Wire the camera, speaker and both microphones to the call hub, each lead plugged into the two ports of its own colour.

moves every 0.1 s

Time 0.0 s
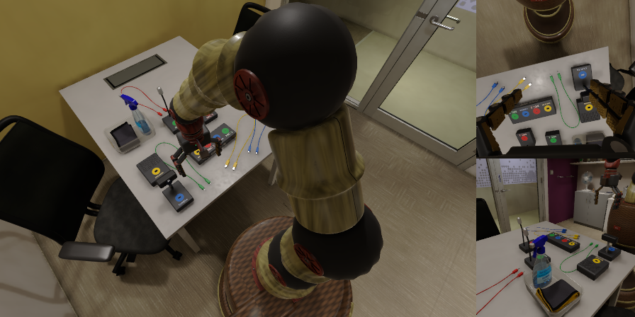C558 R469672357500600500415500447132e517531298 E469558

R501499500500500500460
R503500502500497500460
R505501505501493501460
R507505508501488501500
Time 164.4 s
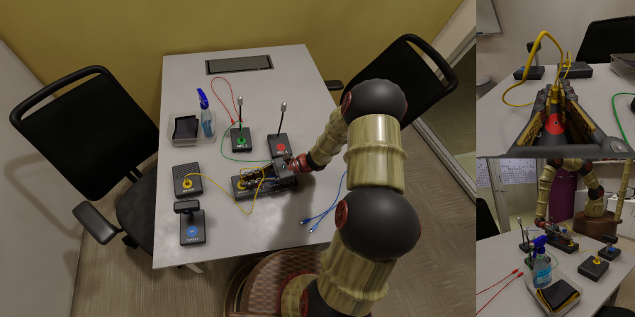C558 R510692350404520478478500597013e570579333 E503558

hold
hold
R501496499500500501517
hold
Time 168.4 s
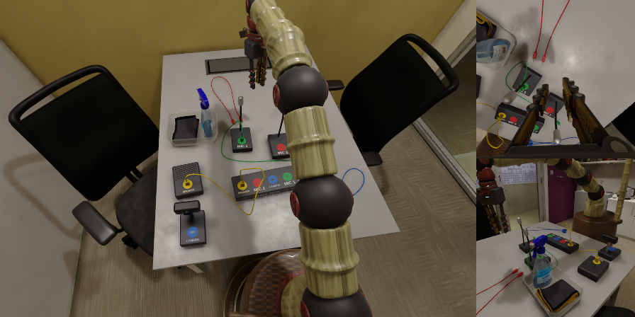C559 R518655442505599491575503567030e537580343 E503558

R465551503498504493500
R469553498
R477550495
R483544494
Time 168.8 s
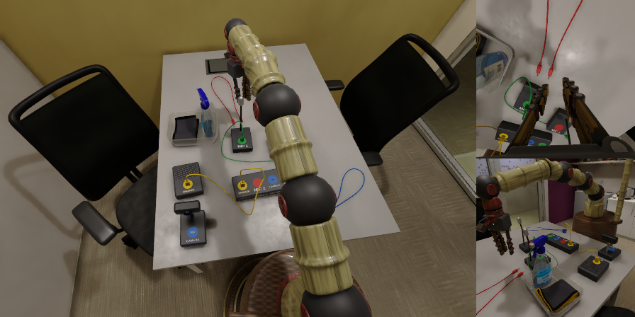C559 R507675442509599489576500565030e527595348 E503558

R490537494
R495531495
R498520497
R499511497
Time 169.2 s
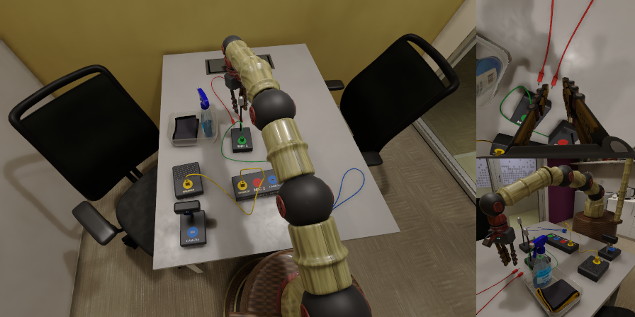C559 R503689441509599489576500565030e525600349 E503558

R500503497
R501500498
hold
hold
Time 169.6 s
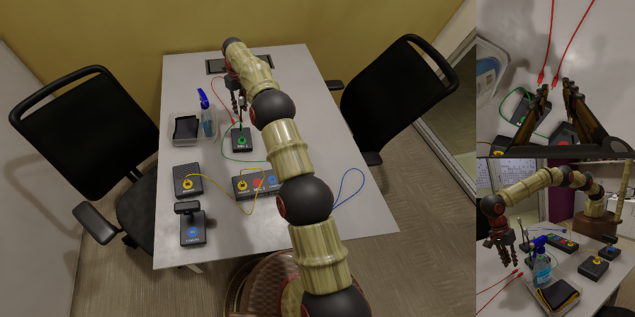C558 R503690442509599489576500565030e525600349 E503558

hold
hold
R501497497
R502497496
R502497497
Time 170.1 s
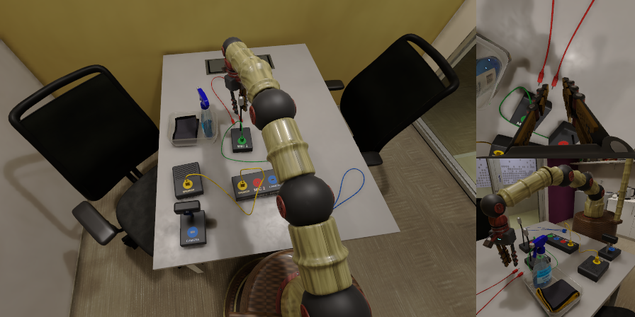C559 R503690441509599489576500565030e525599349 E503558

hold
hold
hold
R501503498500501500500
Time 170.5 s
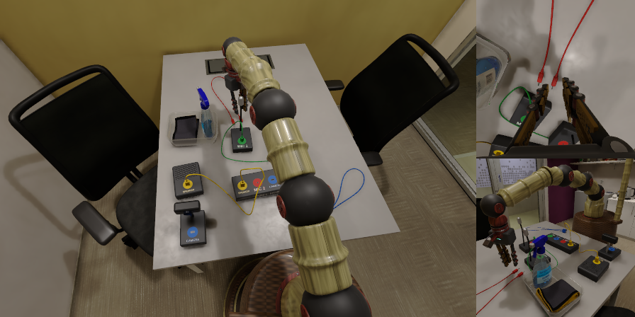C559 R504690441509599489576500565030e525599349 E503558

R501507498500503500500
R500511498500505500500
R500512499501507500500
R500517498501506500500
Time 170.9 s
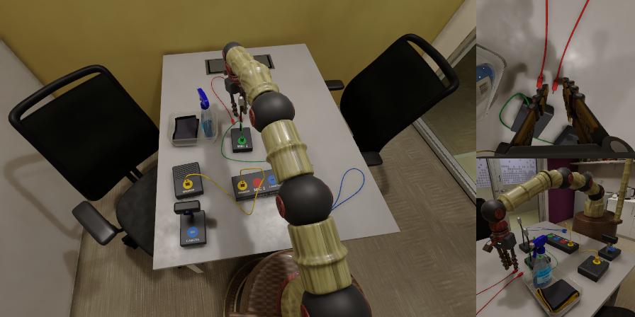C559 R503696441508599489581500558030e525602350 E503558

R501519497500504500500
R501516498
R501510499
R501506498
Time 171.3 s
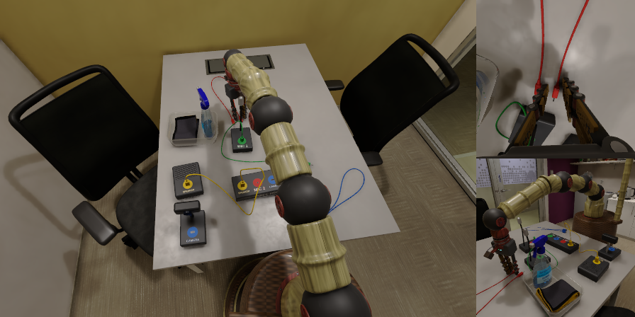C559 R503703441508599488583500556030e525607351 E503558

R501503498
R501500498
hold
hold
R501500498500500500470
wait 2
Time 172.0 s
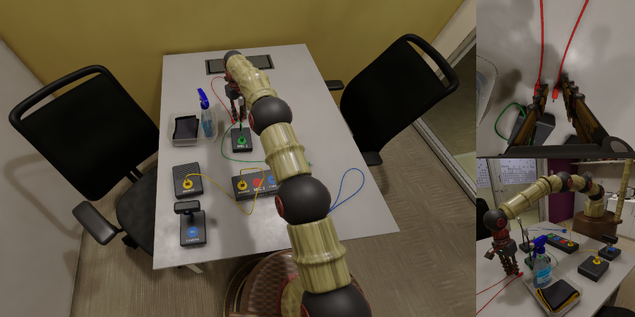C558 R503703442508599489583500556030e525607351 E503558

hold
hold
hold
R500500497
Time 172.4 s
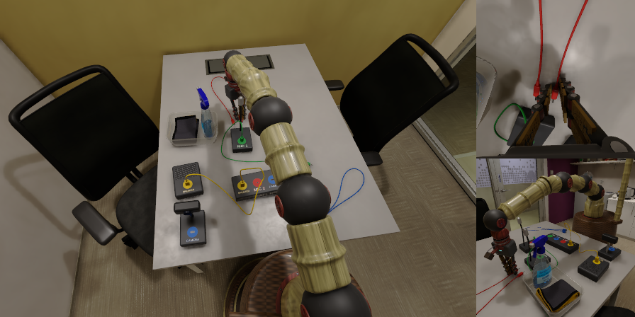C558 R503704442508599489583499556014e525607351 E503558

hold
hold
hold
hold
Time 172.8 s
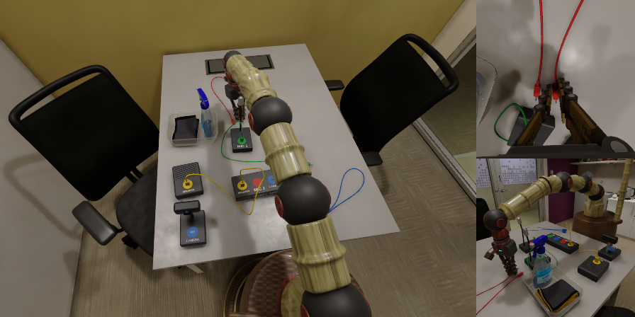C558 R503704442508599489583500556012e525607351 E503558

hold
R501489497
R501476497
R502460497
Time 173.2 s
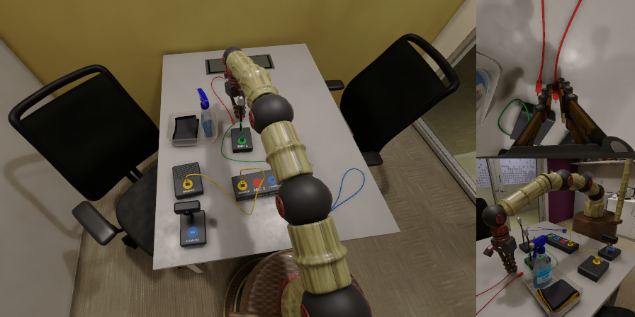C559 R503698441508599488583500556012e525605350 E503558

R504450495501500501500
R507442493501499503500
R509437491502498504500
R512437489504496507500
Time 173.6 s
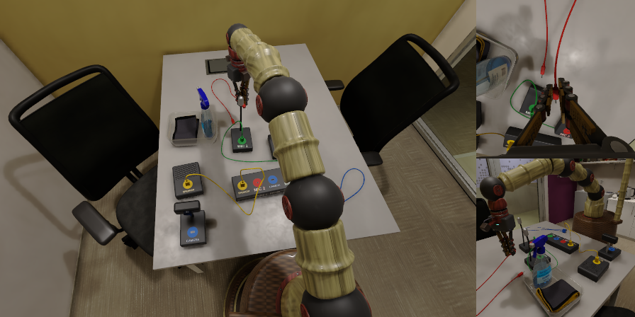C559 R506674439504600492581502558012e528587344 E503558

R514438487505495510500
R517441484507493514500
R518443482509492516500
R521445479510491519500
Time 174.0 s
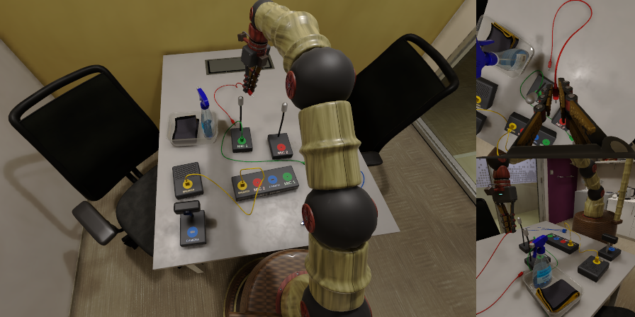C558 R512649432483598503573510568012e539561330 E503558

R525446476510489520500
R529451473511488522500
R531458471512488523500
R532468469512488524500
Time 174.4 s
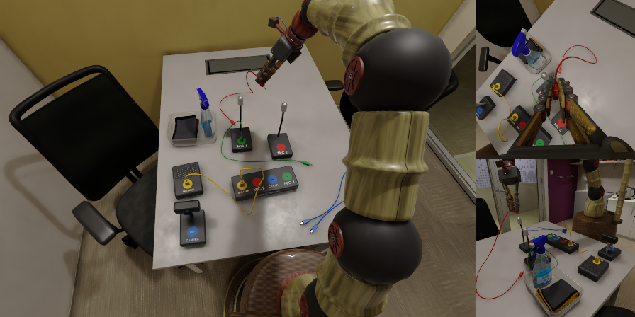C558 R524630422451586515556518581012e553544312 E503558

R533478468512487525500
R533491468513487525500
R532502469513487525500
R529513472513487525500
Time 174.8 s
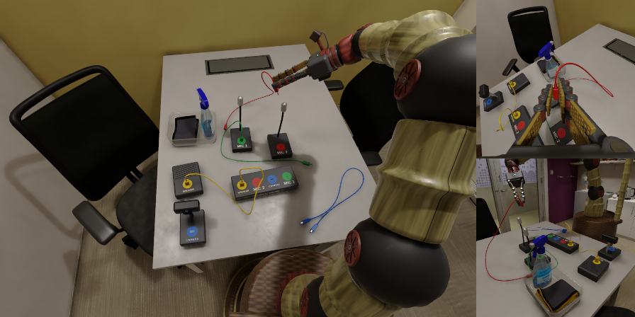C558 R538627409421559517533516593012e566541304 E503558

R526521475512487524500
R522530478512488523500
R518537480512489522500
R515546482510490520500
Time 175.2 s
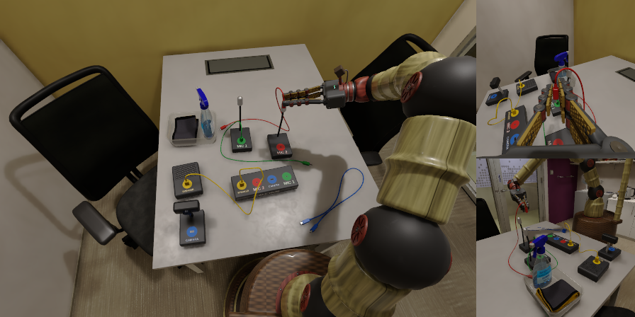C558 R547641401405528511513506599012e580554314 E503558

R513553484509491517500
R510558486506493512500
R507560489503496507500
R503555492
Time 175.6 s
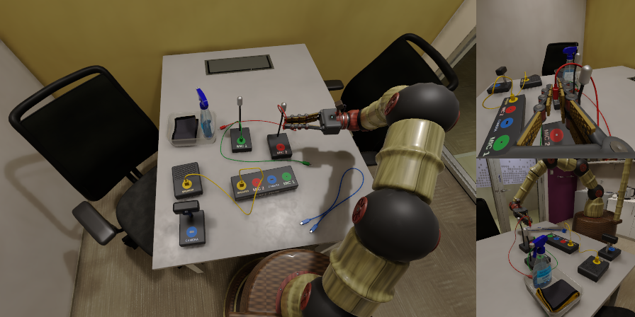C558 R551666396401512504504500600012e590577328 E503558

R501549494
R500539496
R499530498
R499520500
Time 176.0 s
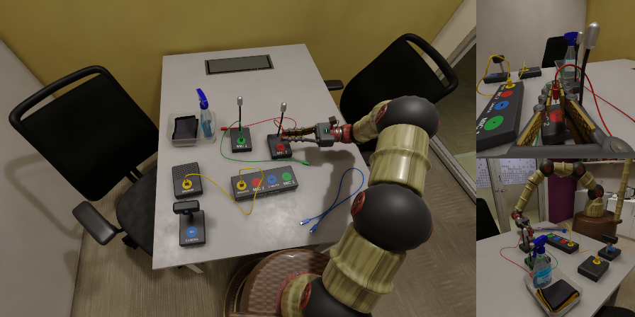C558 R552682395401512504504500600012e593590333 E503558

R499512499
R499504499
R499500499501500500500
hold
